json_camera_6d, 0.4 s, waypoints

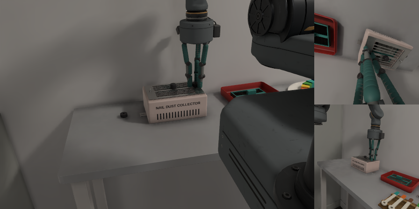R 127 -73 859, 5 90 44, -33 43 -84, 22. Camera 417, -5 -90 -44
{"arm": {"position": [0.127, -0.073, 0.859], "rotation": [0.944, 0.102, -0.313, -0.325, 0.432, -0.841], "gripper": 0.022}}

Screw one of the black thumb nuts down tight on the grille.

{"arm": {"position": [0.127, -0.073, 0.858], "rotation": [0.435, 0.376, -0.818, -0.899, 0.240, -0.367], "gripper": 0.032}}
